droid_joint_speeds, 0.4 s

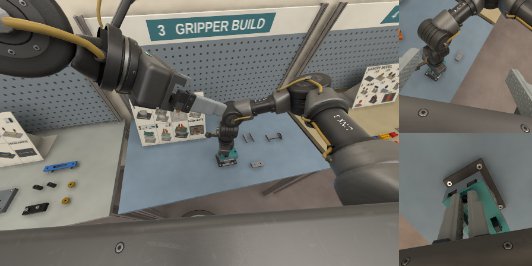R joints 84 18 -116 101 -63 -11 -89, 458 -146 959, 0 0 -100, 99 -16 0, 8. L joints 138 29 -87 143 -41 -4 -13, 335 -17 1449, 32 -74 -59, -88 -47 12, 110. Torso joints 922. Base. Camera 124 -4 1608, 59 -4 -80, -6 -100 0

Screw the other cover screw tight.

[-0.16, 0.06, 0.26, -0.02, -0.22, -0.11, 2.00, 1.00, 0.00, 0.00, 0.00, 0.00, 0.00, 0.00, 0.00, 0.00, 0.001, 0.000, 0.000, 0.000]
